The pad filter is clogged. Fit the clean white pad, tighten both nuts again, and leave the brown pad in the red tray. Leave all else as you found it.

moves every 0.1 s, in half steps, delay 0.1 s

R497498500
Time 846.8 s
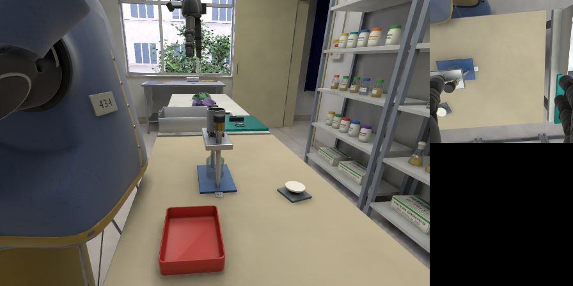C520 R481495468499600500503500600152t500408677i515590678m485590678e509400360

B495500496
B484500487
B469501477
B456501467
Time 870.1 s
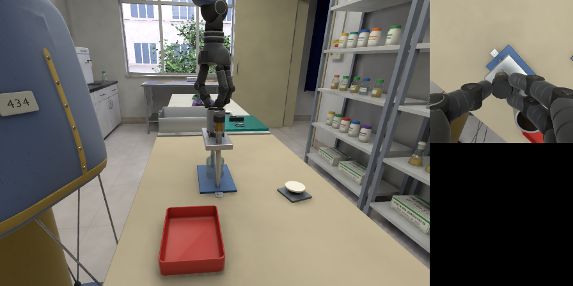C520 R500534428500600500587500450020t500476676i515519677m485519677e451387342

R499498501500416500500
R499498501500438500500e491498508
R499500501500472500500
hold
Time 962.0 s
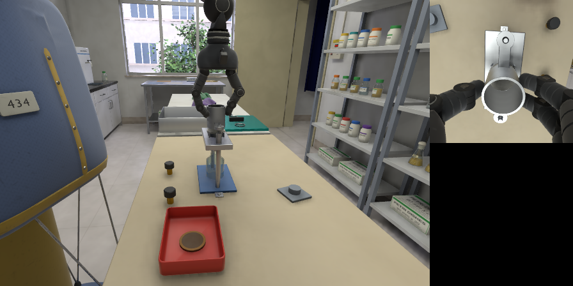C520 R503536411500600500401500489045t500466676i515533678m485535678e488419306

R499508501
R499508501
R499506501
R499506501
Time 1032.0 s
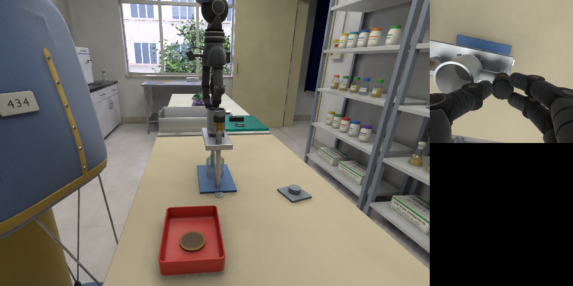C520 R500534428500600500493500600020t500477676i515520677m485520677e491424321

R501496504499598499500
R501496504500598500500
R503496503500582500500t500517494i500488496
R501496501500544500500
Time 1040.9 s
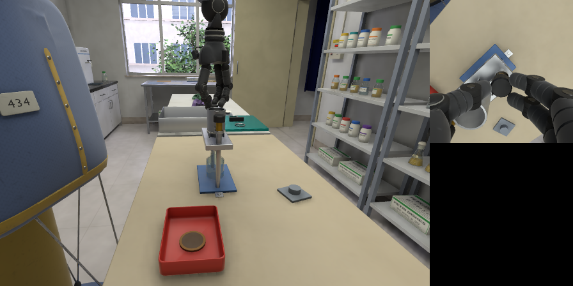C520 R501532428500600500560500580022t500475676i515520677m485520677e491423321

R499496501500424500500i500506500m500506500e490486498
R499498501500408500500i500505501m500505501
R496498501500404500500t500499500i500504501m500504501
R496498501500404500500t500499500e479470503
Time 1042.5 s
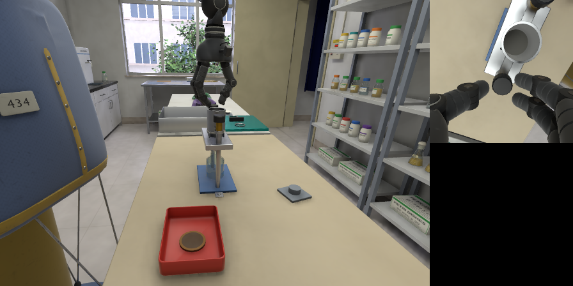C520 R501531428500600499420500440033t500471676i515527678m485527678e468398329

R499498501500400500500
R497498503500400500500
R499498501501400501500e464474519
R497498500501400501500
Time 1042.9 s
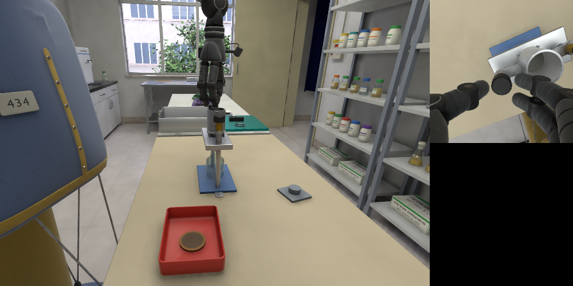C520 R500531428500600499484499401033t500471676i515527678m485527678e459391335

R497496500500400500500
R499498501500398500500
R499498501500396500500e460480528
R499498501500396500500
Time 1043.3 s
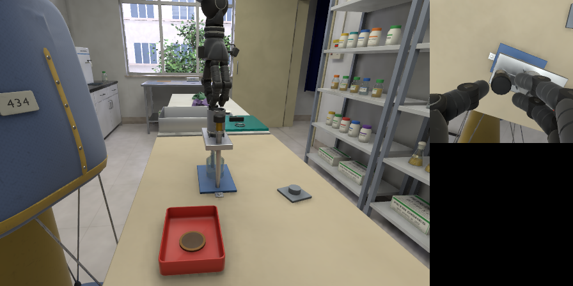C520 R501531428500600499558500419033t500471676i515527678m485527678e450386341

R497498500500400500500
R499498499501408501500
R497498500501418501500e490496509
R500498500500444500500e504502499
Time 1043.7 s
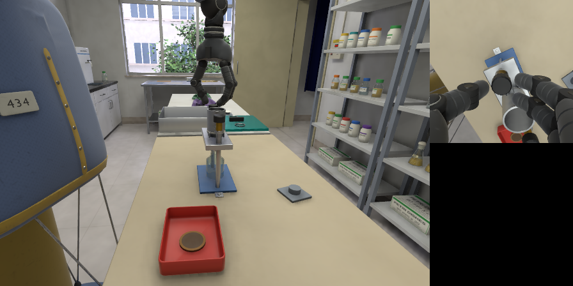C520 R501531428500600500598500479033t500471676i515527678m485527678e444383345

R499498501500478500500
R497498500500496500500
R497498500
Rt500501500i500499500m500499500
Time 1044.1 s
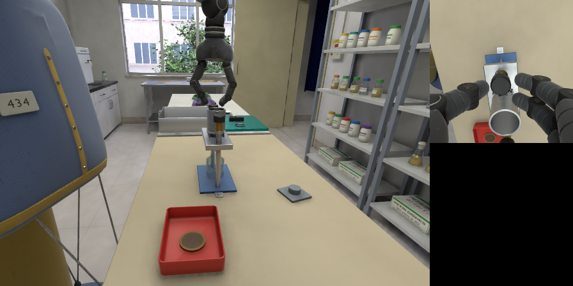C520 R501531428500600500600500497033t500471676i515527678m485527678e444383345

R499504501t500504500i500495500m500496500
R499514501e524512494
R497514500t500504500i500495500m500496500e532516487
R499508499t500504500i500495500m500496500e526514487
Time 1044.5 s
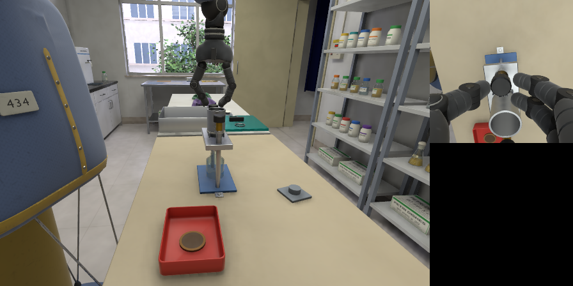C520 R500533428500600500600500497026t500475676i515524678m485523678e448385344

R499502499500502500500t500499500m500496500e516510491
R499500501500508500500t500504499i500498499m500498500e510506496
R499500501499536499500t500513496i500492497m500493498e520510490
R499500501499574499500t500522491i500486494m500487494
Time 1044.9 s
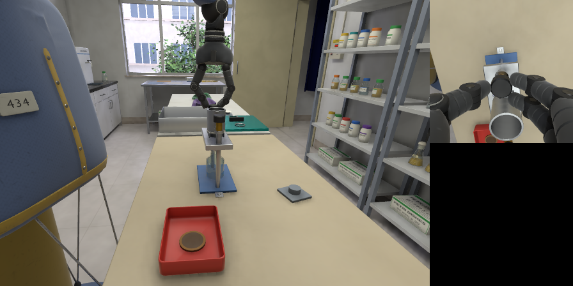C520 R500533428500600500600500490023t500474676i515520678m485520678e451387341

R500500500501598499500t500523490i500484493m500484493e542524472
R501500501501604499500t500523491i500483494m500484494
R500498500499604499500t500523491
R500498500499604499500t500524490m500484494
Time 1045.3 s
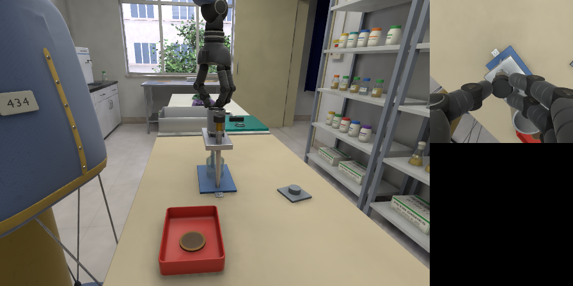C520 R500534428500600500568500427020t500477676i515519677m485519677e460392335

R500500500500604500500m500485494e539530478
R500500500500602500500t500523491i500484494
R500498500499602499500t500522492i500485495m500486495
R500498500499604499500
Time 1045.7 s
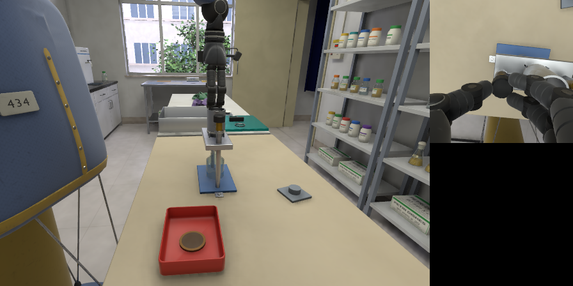C520 R500534428499600500497500400019t500477676i515519677m485519677e469399330

R500500500499604499500t500521492i500486495e538532482
R499500499500600500500t500519492m500487495
R499500499500598500500t500518493i500487495
R499500499500598500500m500488496e530532489
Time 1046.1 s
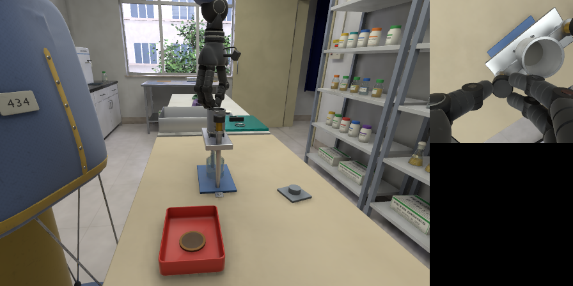C520 R501534428500600501428500431020t500477676i515519678m485519677e477406326

R499500499499598499500t500517493i500488495m500489496
R497498500499598499500
R499500499500598500500
R497500500500594500500e519522494
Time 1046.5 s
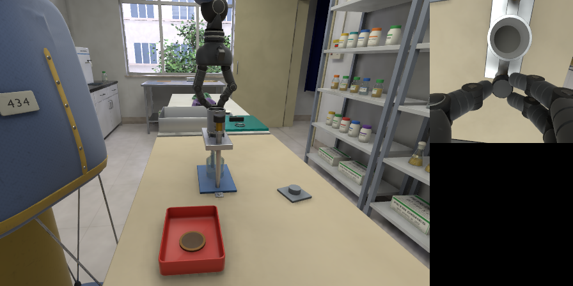C520 R501534428501600500400501499020t500477676i515520677m485519677e484413323

R497498500500588500500e507510499
R497498500500586500500t500517493i500486495m500487495
R499498501500592500500e522528494
R499498501500596500500
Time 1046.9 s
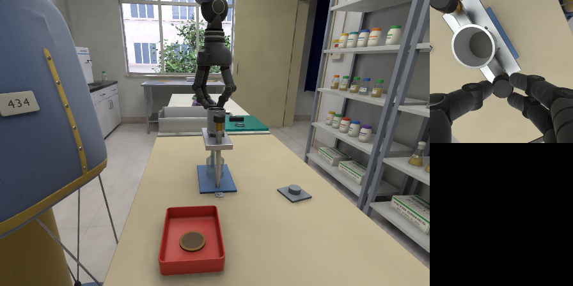C520 R501534428500600500422500563020t500477676i515520677m485520677e487417322

R497498503500596500500
R499498501500598500500e523530495
R500498503500598500500
R500498503500598500500
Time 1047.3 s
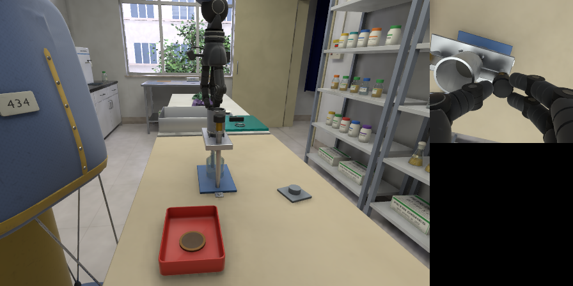C520 R500534428500600500486500599020t500477676i515520677m485519677e492424321

R500498503500598500500e519530497
R500498503500598500500t500519493i500486495m500487495
R500498503500582500500
R501498501501544499500
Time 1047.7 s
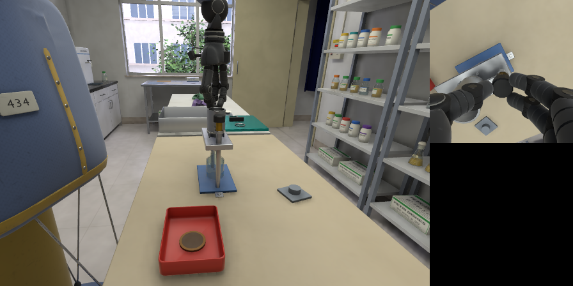C520 R500534428500600500555500583020t500477676i515520677m485519677e496430321

hold
hold
R500494503t500516494i500489496m500490497e489482502
R500488503500496500500t500507498i500495499m500496499e479466503
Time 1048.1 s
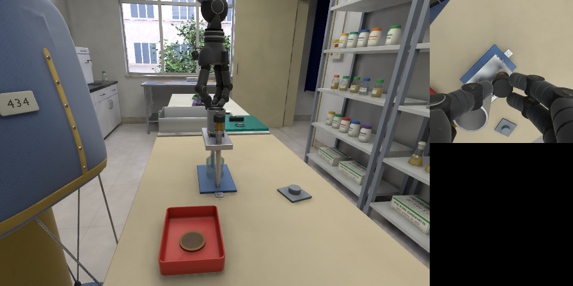C520 R500534428500600500565500576019t500477676i515519677m485519677e495430320

R500482503500484500500t500499500i500501500m500501500e474460504
R500482503500468500500t500497500i500503500m500503500e486478499
R499490501500440500500t500493501i500506501m500507501e492488500
R500498500500414500500t500494501i500508501m500508501e489482499
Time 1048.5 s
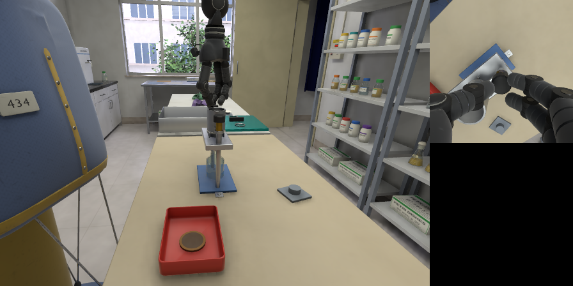C520 R500531428499600500550500586020t500476676i515520677m485519677e491424321

R499498501499404499500m500507501
R496496501499402499500i500505500m500505501
R496498501500402500500e480472502
R499498501500404500500t500499500
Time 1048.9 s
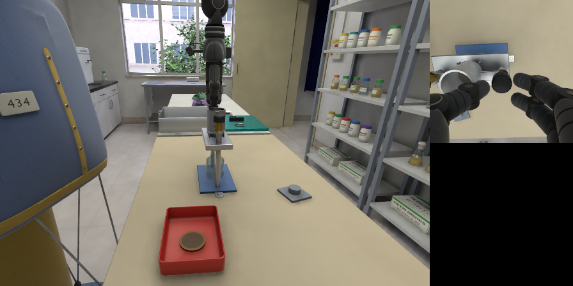C520 R500531428500600499480501598031t500472677i515526678m485526678e487417322

R499498501500404500500i500501500m500501500
R499498501500404500500e474472504
R499498501500404500500
R499498501500402500500e474468507
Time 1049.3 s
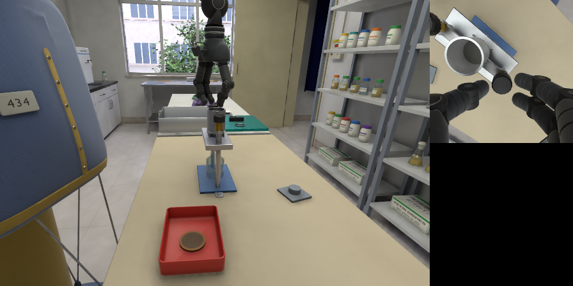C520 R501531428500600500419500559033t500471677i515527678m485527678e481411324

R499498501500402500500
R497498500500404500500
R497498500500404500500e470472511
R499498501500402500500
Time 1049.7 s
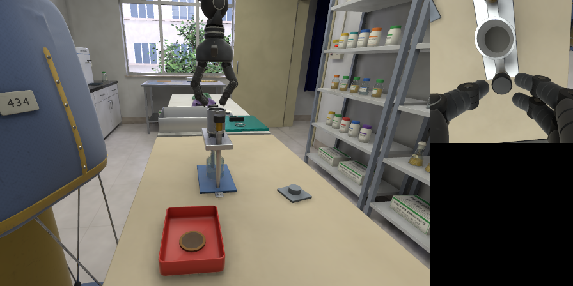C520 R501531428500600500401500488033t500471677i515527678m485527678e475403326

R497498500500400500500
R499498501500400500500e465470515
R500498500500400500500
R497496500500398500500
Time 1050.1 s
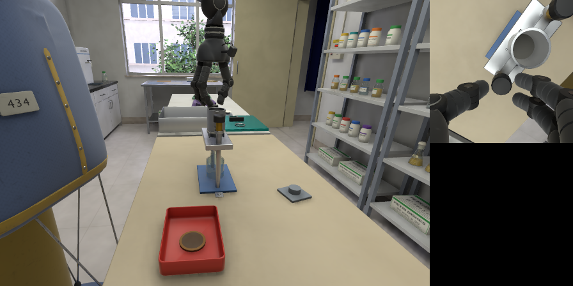C520 R501531428500600500437500423033t500471677i515527678m485527678e467397330

R497498500500398500500e464472519
R499500501500398500500
R497498503500398500500
R499496501501400501500e462476524
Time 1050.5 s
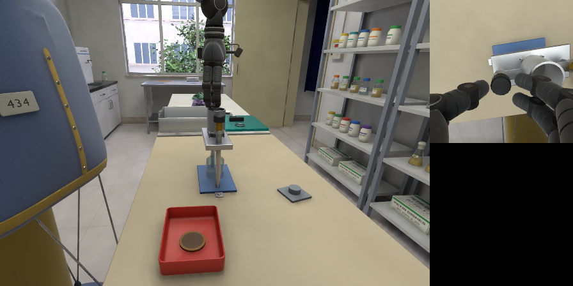C520 R501531428500600499510499400033t500471677i515527678m485527678e458390335

R500498500501400501500
R497498500500398500500
R497498500500398500500
R499498501500412500500
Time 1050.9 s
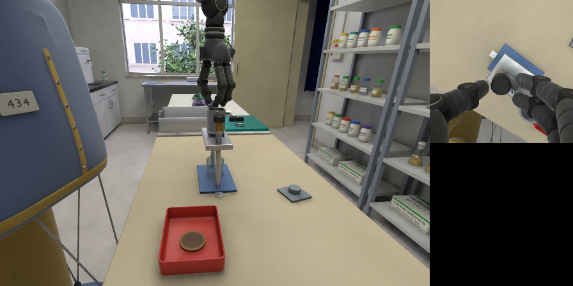C520 R501531428500600500577500436033t500471677i515527678m485527678e449385342

R499498501500452500500
R497498500500486500500
hold
hold
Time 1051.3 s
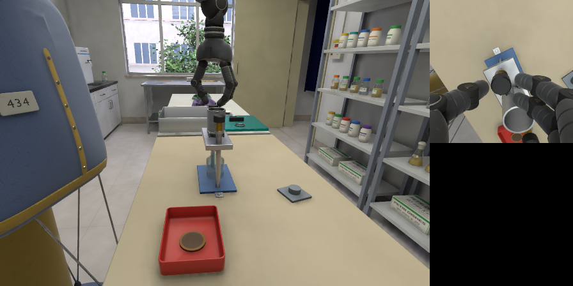C520 R501531428500600500593500463033t500471677i515527678m485527678e446384343

R499506501t500505500i500496500m500496500
R499514501e523512495
R499512501t500505500i500496500m500496500
R500506500t500502500i500496500m500496500
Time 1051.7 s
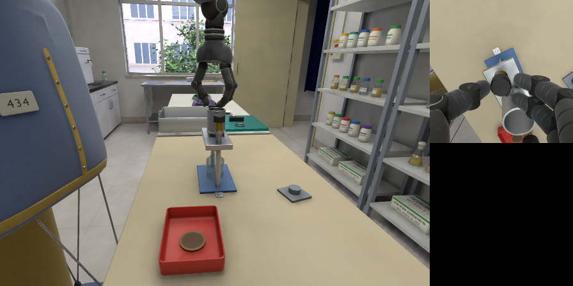C520 R501533428500600500593500463027t500475677i515524678m485524678e449386343

R497502500500504500500t500501500i500496500m500496500
R497502500500514500500t500501500i500496500m500496500
R500502500500548500500t500507498i500497499m500497499
R500500500500584500500t500515495i500492497m500492497
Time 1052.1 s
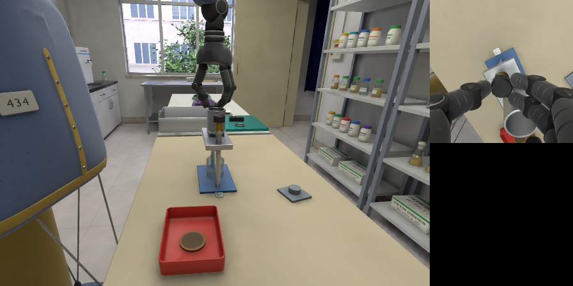C520 R500533428500600500589500454023t500475677i515520678m485521678e452387341

R500500500499602499500t500523490i500487494m500486494
R500500500499606499500t500521491i500488495m500487495e539524475
R500498500500606497500t500522491i500488496m500487495
R500498500499606499500t500522491i500487496m500486495
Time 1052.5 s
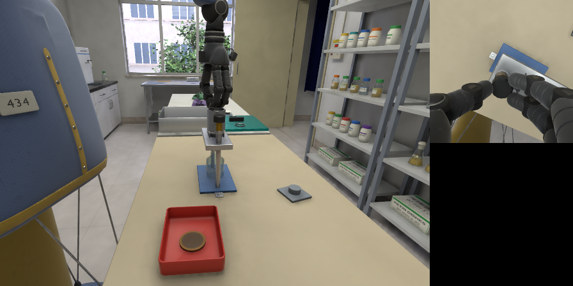C520 R500534428500600500534500406019t500477676i515519676m485519677e461392335

R501498499500604500500m500485495e541530477
R499498499500600500500m500486495
R499498499499600499500
R499498499499600499500t500521492i500488496
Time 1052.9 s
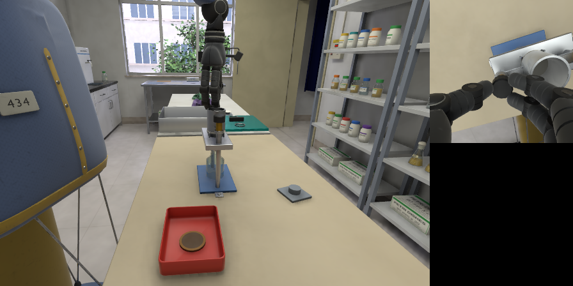C520 R501534428500600500458500409019t500477676i515519677m485519677e470399330

R499498499500600500500e535532482
R499498499500600500500t500520492m500487495
R499498499500598500500t500519493i500489496
R497498500500598500500m500488496e532532485
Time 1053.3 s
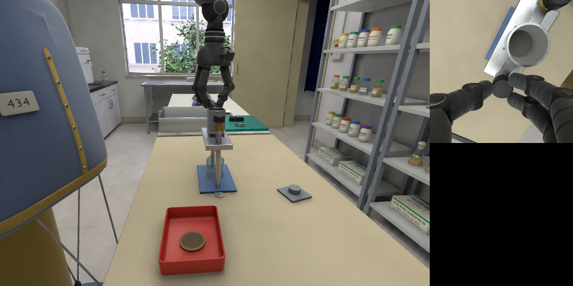C520 R501534428500600500407500464019t500477676i515519677m485519677e477406326

R497498500500600500500t500518493
R497498500500598500500t500517493i500489496
R499498501500598500500i500490497m500488496e527532491
R499498501500600500500t500516494
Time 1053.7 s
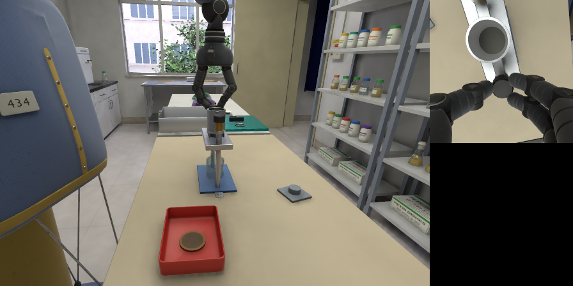C520 R501534428500600501407500538019t500478676i515519677m485520677e484413323

R497498503500600500500m500488496
R500498503500598500500e524532497
R500498503500598500500
R498500504500598500500t500514494i500490496m500489496
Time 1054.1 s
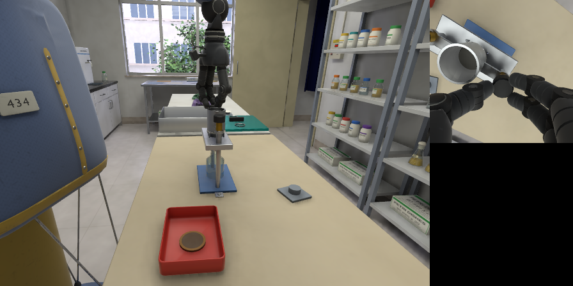C520 R501534428500600500459500591019t500478676i515520678m485520677e489420321

R500500503500596500500t500513495m500490497e520530498
R501500504500596500500i500491497m500491497
R501500504500596500500
R503500503500594500500e518528499
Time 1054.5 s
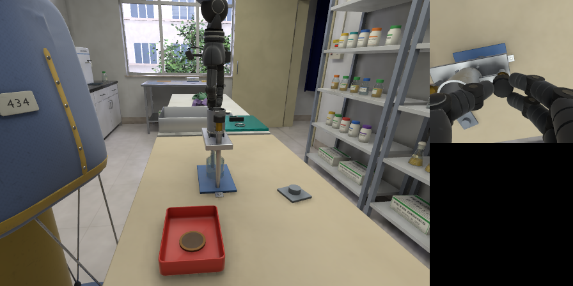C520 R500534428500600500531500595019t500478676i515519677m485519677e494427320

R503500503500566500500
hold
R501500501499506499500t500511496i500495498m500494498
Rt500509497i500496499m500496499
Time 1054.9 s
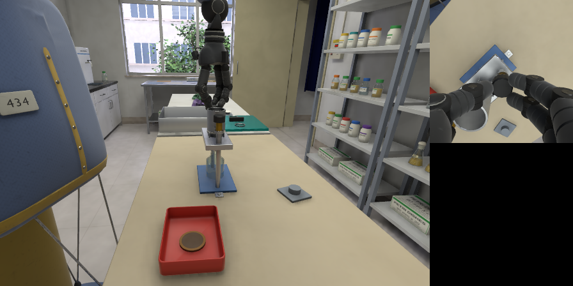C520 R500534428499600500564500576019t500477676i515519677m485519677e495429321

Rt500507498i500498499m500498499
Rt500506498
R501496501t500503499i500499500m500499500e494492497
R501490501501498499500t500500499i500499500m500499500e487480498
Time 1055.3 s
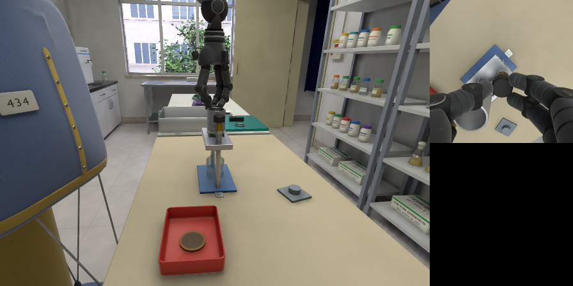C520 R500534428500600500565500576020t500477676i515519677m485519677e494428321

R501486501500488500500t500499500i500501500m500502500e476462500
R499486501500474500500t500497500i500503500m500504500e464448505
R497490503500448500500t500494500i500507500m500507500e464452505
R497494503500420500500t500496500i500507500m500507500e471462504
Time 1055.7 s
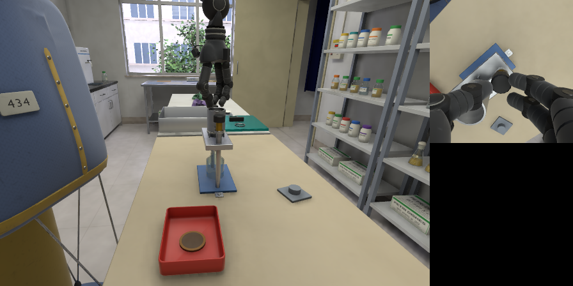C520 R501532428500600500553500585023t500475676i515521677m485521677e488419322

R499498501500406500500i500505501m500505501
R497498500500402500500t500499501i500503501m500503501
R497498500500402500500e477470505
R499498501500402500500m500501500
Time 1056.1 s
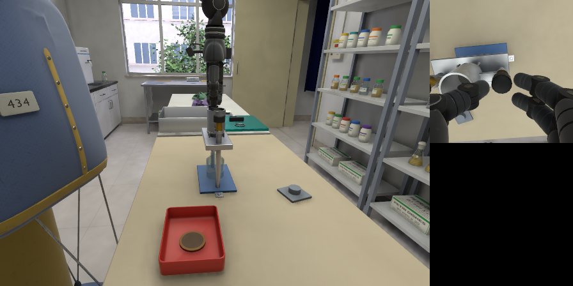C520 R501531428500600500485500599033t500471676i515527678m485527678e482412323

R497498503500402500500e473470509
R499498501500404500500
R499496501500404500500e470470508
R499498501500402500500
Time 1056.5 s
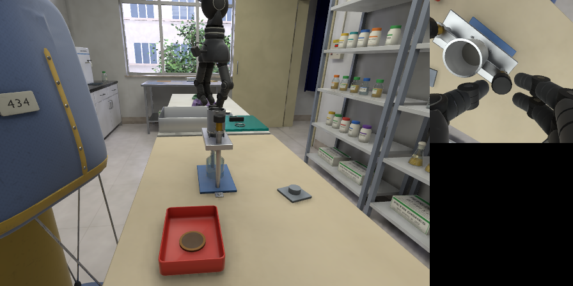C520 R501531428500600500422500562033t500471677i515527678m485527678e475405326

R497498500500402500500e470470511
R497498500500402500500
R499498501500402500500e467470514
R499498501500402500500
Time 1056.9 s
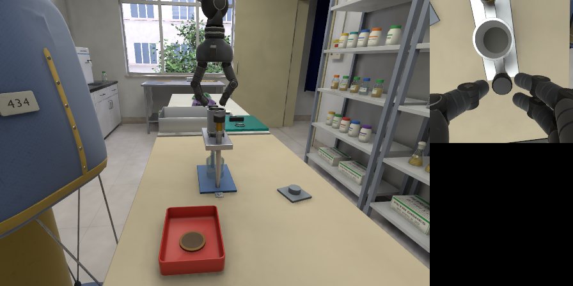C520 R501531428500600499400500492033t500471677i515527678m485527678e468398330

R499498501500410500500
R499498501500446500500e483486508
R499498499500482500500
R497498500
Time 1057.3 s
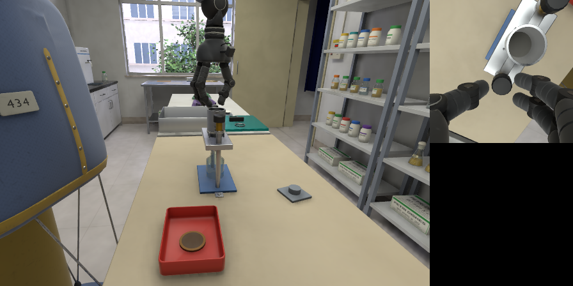C520 R501531428500600499418500443033t500471677i515527678m485527678e463394332

hold
R499502501t500506500i500495500m500495500
R499512501i500490500m500489500
R499522501t500506500i500495500
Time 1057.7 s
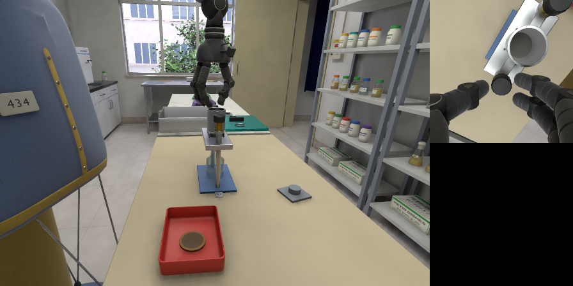C520 R501532428500600500418500443029t500474677i515525678m485526678e464395332

R500516500t500506500i500494500m500495500
Rt500503499i500499499m500499499
Rt500513495i500491497m500491497
R497504500t500522491i500484494m500483494
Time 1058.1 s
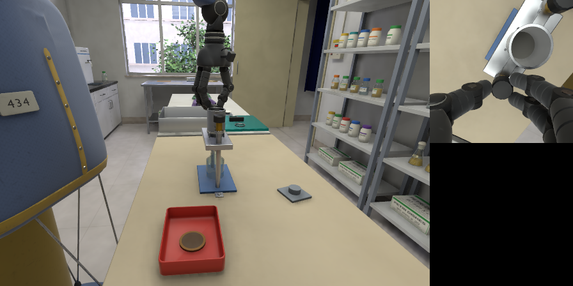C520 R501534428500600500418500443023t500476678i515521678m485521678e465396333

R497502500500504500500t500526488i500481492m500480492
R497502500500512500500t500527488i500481493m500479492
R497502500500532500500e513510491
R497500500500552500500
